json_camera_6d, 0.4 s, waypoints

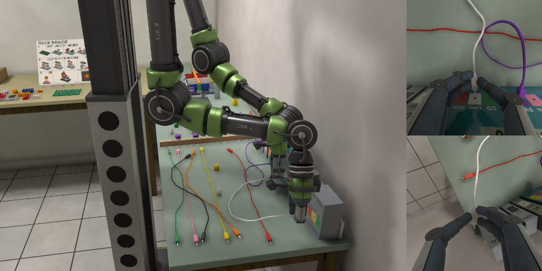R 252 212 961, 10 74 66, 8 -67 74, 7, tips 0 -12 145, 12 12 146, -12 11 146. L 248 134 1240, -2 92 39, -4 -39 92, 5, tips 0 12 145, 12 -10 147, -12 -10 147. Base. Camera 1508, -2 -90 -44
{"right": {"position": [0.252, 0.212, 0.961], "rotation": [-0.992, 0.015, 0.125, 0.083, -0.669, 0.739], "gripper": 0.007, "thumb": [0.000, -0.012, 0.145], "index": [0.012, 0.012, 0.146], "middle": [-0.012, 0.011, 0.146]}, "left": {"position": [0.248, 0.134, 1.240], "rotation": [-0.999, 0.002, -0.048, -0.045, -0.389, 0.920], "gripper": 0.005, "thumb": [0.000, 0.012, 0.145], "index": [0.012, -0.010, 0.147], "middle": [-0.012, -0.010, 0.147]}, "base": [0.000, 0.000, 0.000]}

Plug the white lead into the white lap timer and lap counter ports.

{"right": {"position": [0.253, 0.211, 0.960], "rotation": [-0.992, 0.015, 0.125, 0.083, -0.669, 0.739], "gripper": 0.000, "thumb": [0.000, -0.006, 0.143], "index": [0.012, 0.006, 0.144], "middle": [-0.012, 0.005, 0.144]}, "left": {"position": [0.260, 0.133, 1.241], "rotation": [-0.999, -0.003, -0.044, -0.039, -0.389, 0.920], "gripper": 0.000, "thumb": [0.000, 0.005, 0.142], "index": [0.012, -0.003, 0.143], "middle": [-0.012, -0.003, 0.144]}, "base": [0.000, 0.000, 0.000]}
